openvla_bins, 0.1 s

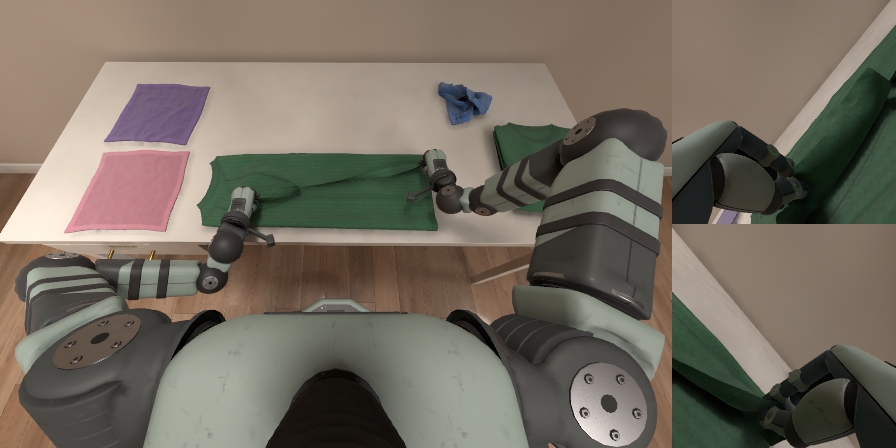R 265 -185 737, 0 -18 98, 0 -98 -18, 0, tips 12 28 104, 19 41 105, 3 40 106, -10 39 102. L -227 -74 683, -1 -17 99, -1 99 17, 0, tips 14 -33 105, 18 -43 106, 3 -39 106, -10 -38 103. Base. Head 0 66. Camera 1434, 0 -41 -91

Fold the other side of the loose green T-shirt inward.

128 128 128 128 128 128 0 128 128 128 128 128 128 128 128 128 128 128 128 128 128 128 128 128 128 0 128 128 128 128 129 128 128 128 128 128 128 128 128 128 128 128 128
